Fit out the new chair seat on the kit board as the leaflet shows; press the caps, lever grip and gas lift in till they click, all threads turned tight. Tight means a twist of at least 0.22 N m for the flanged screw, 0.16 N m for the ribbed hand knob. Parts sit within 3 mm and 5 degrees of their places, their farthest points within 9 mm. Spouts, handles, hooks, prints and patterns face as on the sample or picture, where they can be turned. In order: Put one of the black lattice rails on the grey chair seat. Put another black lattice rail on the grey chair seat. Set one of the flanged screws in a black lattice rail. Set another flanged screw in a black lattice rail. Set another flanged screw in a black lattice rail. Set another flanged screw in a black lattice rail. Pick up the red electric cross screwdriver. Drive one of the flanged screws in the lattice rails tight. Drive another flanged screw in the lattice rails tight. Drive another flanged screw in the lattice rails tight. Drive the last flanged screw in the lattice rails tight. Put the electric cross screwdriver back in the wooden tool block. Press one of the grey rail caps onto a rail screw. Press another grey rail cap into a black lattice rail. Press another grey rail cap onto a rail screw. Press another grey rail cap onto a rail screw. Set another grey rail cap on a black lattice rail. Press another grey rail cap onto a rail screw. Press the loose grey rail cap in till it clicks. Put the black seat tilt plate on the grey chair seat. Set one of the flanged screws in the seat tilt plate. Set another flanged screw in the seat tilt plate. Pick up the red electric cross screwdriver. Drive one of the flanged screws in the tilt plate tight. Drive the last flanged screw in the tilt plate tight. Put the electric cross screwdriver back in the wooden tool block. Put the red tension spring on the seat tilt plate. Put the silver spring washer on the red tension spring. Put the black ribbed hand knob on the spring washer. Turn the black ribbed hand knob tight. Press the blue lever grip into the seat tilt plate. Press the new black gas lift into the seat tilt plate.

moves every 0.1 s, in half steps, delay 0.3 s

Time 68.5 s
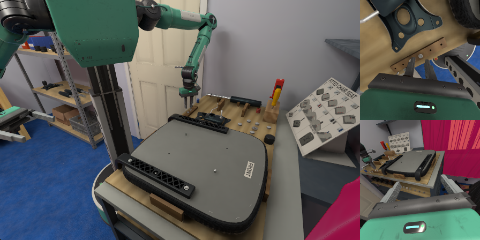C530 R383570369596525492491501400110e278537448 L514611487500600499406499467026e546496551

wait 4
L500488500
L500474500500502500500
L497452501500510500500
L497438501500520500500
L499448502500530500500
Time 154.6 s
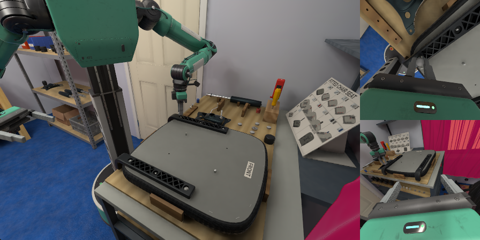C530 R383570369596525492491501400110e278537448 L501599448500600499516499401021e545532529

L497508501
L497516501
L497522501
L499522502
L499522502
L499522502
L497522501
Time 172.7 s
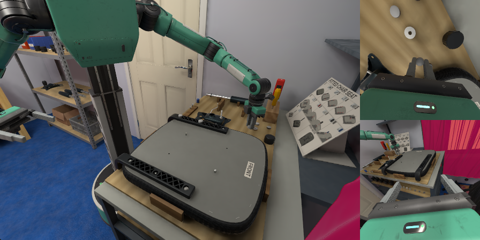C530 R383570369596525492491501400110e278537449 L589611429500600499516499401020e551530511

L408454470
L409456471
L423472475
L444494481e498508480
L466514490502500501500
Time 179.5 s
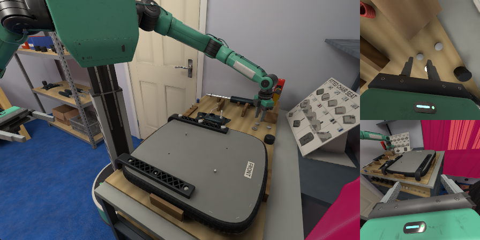C530 R383570369596525492491501400110e278537449 L613616453500600500516500401037e551526515

L497518501
L497508501
hold
hold
hold
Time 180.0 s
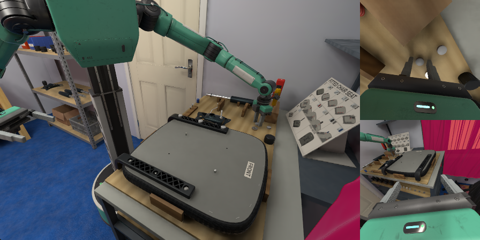C530 R383570369596525492491501400110e278537449 L613623453500600500516500401037e550531512

hold
L499496502500500500463
hold
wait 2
L498496499
L498490499
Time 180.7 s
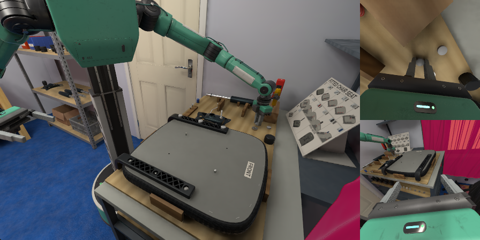C530 R383570369596525492491501400110e278537449 L613623453500600500516500401021e550531511

L496476500
L488442497
L474412488
L451408476
L430422465
L415442455e504474524
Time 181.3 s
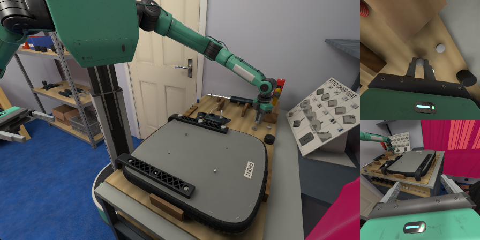C530 R383570369596525492491501400110e278537449 L612617453500600500516500401020e551528514

L406458450e504482512
L399474446
L398486447
L398492447
L397494446
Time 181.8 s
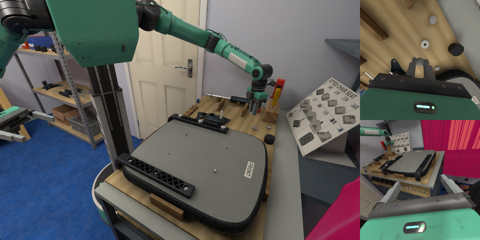C530 R383570369596525492491501400110e278537449 L597600445501600500516500401020e552520523

L397494446
L398494447
L398494447
L398494447e495528456
L398494447e493528451
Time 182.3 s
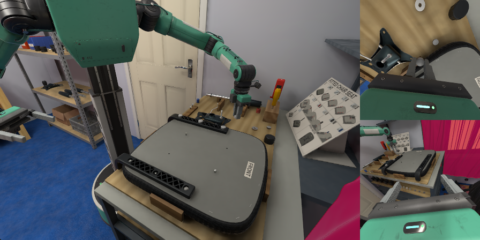C530 R383570369596525492491501400110e278537448 L568597429500600500516500401020e552524519

L398494447e490532444
L399496446e487536442
L401494447e483536437
L398494447e481536433
L398494447e476536430
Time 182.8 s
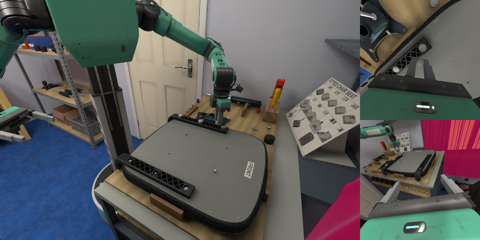C530 R383570369596525492491501400110e278537449 L542596415500600500516500401020e550532507

L398496447499500502500e471536427
L400494449e467534425
L400494449e465532421
L400496449e459530419
L400496449e454526419
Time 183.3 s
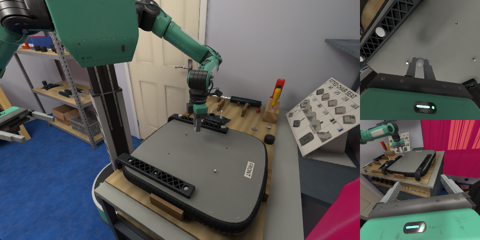C530 R383570369596525492491501400110e278537449 L516594400500600500516500401020e544542489

L400494449
L400494449
L402494450
L399494450e437512420
L402494450e436506422
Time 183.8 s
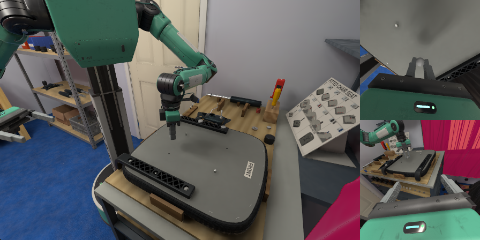C530 R383570369596525492491501400110e278537449 L489593386500600500516500401020e533549468

L403496451e433504427
L413500454e435504435
L432512466
L453524477
L478528491
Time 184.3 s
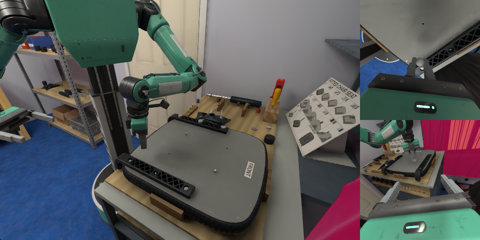C530 R383570369596525492491502400110e278537449 L463592372500600500516500401020e516553447

L496526500
L501516503
hold
hold
hold
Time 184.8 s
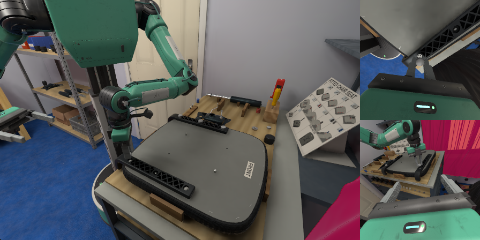C530 R383570369596525492491502400110e278537449 L453598366500600499516500401020e507555441

hold
L502498504
hold
L501498506
hold
L501498503
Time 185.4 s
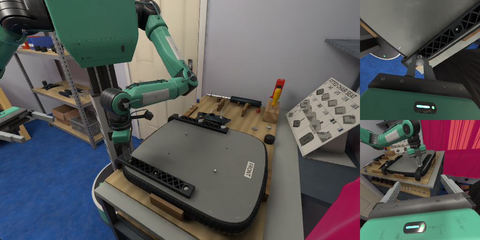C530 R383570369596525492491502400110e278537449 L453599366500600499516499401020e507555441

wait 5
L501508503
L502516504
L502522504
L501522503
L499522502
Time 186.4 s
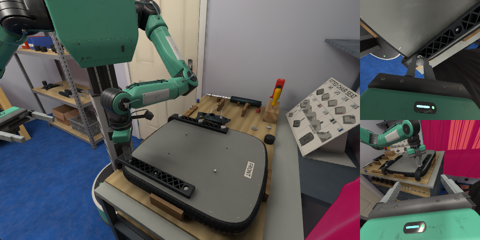C530 R383570369596525492491502400110e278537449 L453599366500600499516499401020e507555441

L501522503
L501524503
hold
hold
L501516503
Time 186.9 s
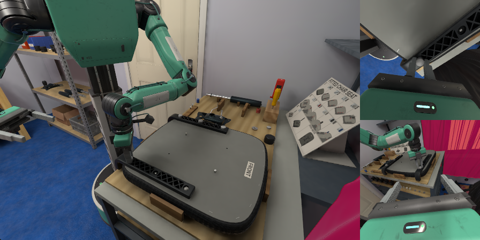C530 R383570369596525492491501400110e278537449 L453603366500600499516499401021e506556442

L501508503
L501502503e503496499
L501498503e504494498
L501496503
L501494503
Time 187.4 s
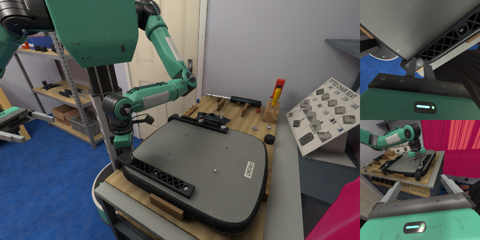C530 R383570369596525492491502400110e278537448 L453603366500600500516500401020e506556442

hold
hold
L501494503498500499517
hold
hold
hold
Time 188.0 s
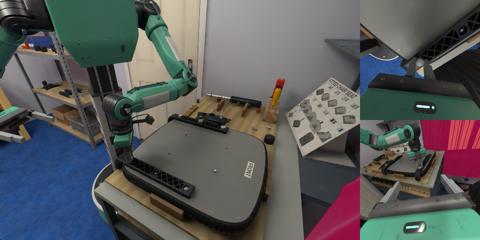C530 R383570369596525492491502400110e278537449 L453603366500600500516500401020e507556442

L501494503
L501482503
L508472505500504500500
L523466512500510500500
L545472522500520500500
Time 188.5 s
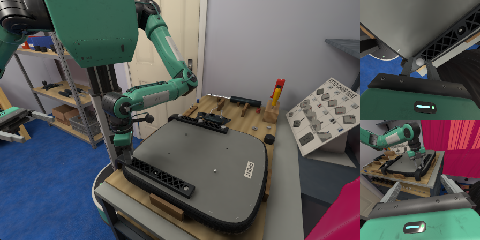C530 R383570369596525492491502400110e278537449 L453602366500600499516499401037e507556442

L567484528500530500500
L581496532500536500500e566476537
L584500536502538501500e569472541
L584500536502538501500
L585500535500538500500
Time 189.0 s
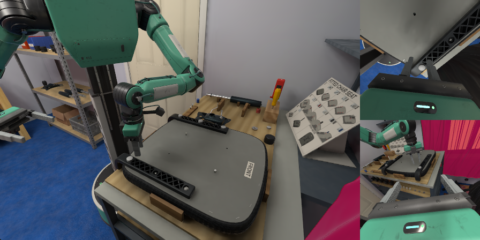C530 R383570369596525492491502400110e278537449 L464596370500600499499499400037e515552446

L584500536500538500500
L584500536501538498500
L585500535501538498500
L585500535500538500500e549464550
L584500536500538500500e548462552
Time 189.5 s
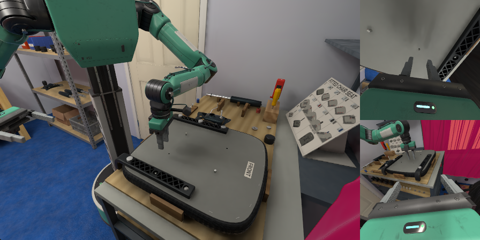C530 R383570369596525492491502400110e278537449 L483597379500600499467499405037e532546459

L584500536500538500500
L585500535500538500500
L585500535500538500500
L584502536500538500500
L585502535501538498500
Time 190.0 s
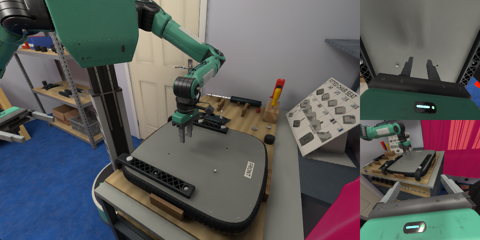C530 R383570369596525492491501400110e278537449 L508597388500600499434500425037e544537473

L585500535501538498500
L583498534500538500500
L584500536500540500500e519466541
L584500536500540500500
L583500534500538500500
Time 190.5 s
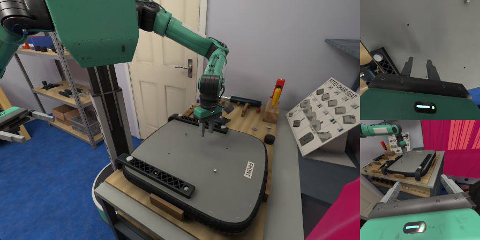C530 R383570369596525492491501400110e278537449 L530598397500600500412500452037e551529486

L583500534500538500500
L582500535501538498500
L585500535499538497500
L583500534498538499500
L582502535500540500500
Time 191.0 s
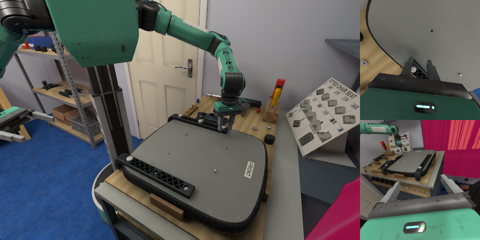C530 R383570369596525492491501400110e278537449 L552598406500600500401500486037e555522496

L582508535500540500500
L580518534500538500500e504490505
L569536529501532498500
L551556520499524497500
L527560513498514499500
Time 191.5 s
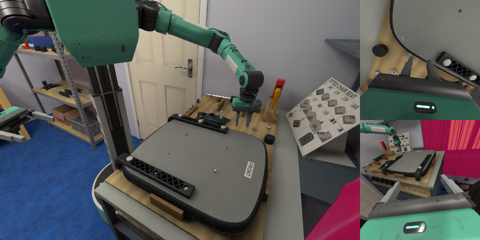C530 R383570369596525492491501400110e278537449 L574600415500600500402500521037e556518503

L510546506
L499524502
L497508501501500498500
hold
hold
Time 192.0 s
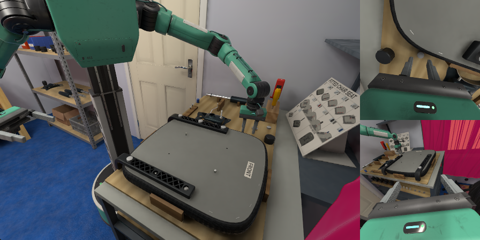C530 R383570369596525492491501400110e278537449 L584613419499600499407500535037e555521501

hold
hold
L497498501
L496498500
hold
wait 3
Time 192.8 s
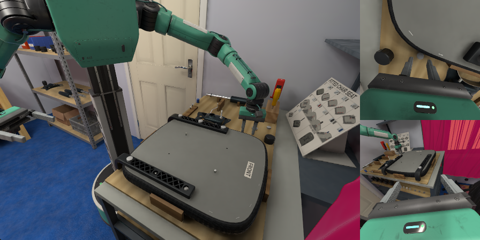C530 R383570369596525492491501400110e278537449 L583613419500600500406500535037e555522500

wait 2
L497510501
L497524501
L497532501
L498530499
L499526502
L497520501
hold
